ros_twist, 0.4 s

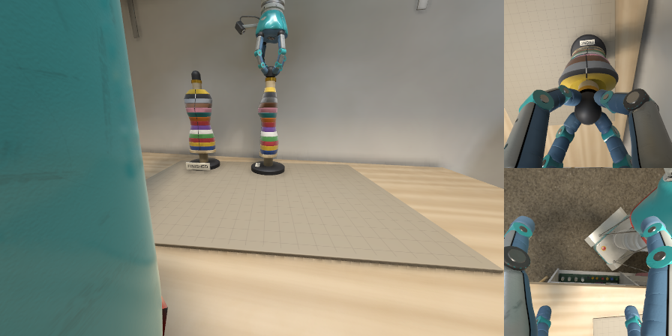R 312 -221 369, -28 -20 -94, -9 98 -19, 126, tips 0 -73 123, 72 0 123, 0 72 123, -72 0 123. L 479 491 301, -1 0 -100, 1 100 0, 22, tips 0 18 123, 18 0 122, 0 -18 123, -18 0 123. Base. Head 56 18. Camera 130 77 189, 54 78 -31, 82 -57 0

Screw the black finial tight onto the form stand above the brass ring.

right_twist: {linear: {x: 0.000, y: 0.000, z: 0.000}, angular: {x: 0.00, y: 0.00, z: 0.00}}
right_gripper: {position: 0.126}
right_thumb: {thumb_x: 0.000, thumb_y: 0.000, thumb_z: 0.000}
right_index: {index_x: 0.000, index_y: 0.000, index_z: 0.000}
right_middle: {middle_x: 0.000, middle_y: 0.000, middle_z: 0.000}
right_ring: {ring_x: 0.000, ring_y: 0.000, ring_z: 0.000}
left_twist: {linear: {x: 0.000, y: 0.000, z: 0.002}, angular: {x: -0.02, y: -0.01, z: -2.03}}
left_gripper: {position: 0.007}
left_thumb: {thumb_x: 0.000, thumb_y: -0.006, thumb_z: -0.004}
left_index: {index_x: -0.005, index_y: 0.000, index_z: -0.005}
left_middle: {middle_x: 0.000, middle_y: 0.007, middle_z: -0.005}
left_ring: {ring_x: 0.009, ring_y: 0.000, ring_z: -0.005}
cmd_vel: {linear: {x: 0.000, y: 0.000}, angular: {z: 0.000}}
head: {pan: 0.00, tilt: 0.00}
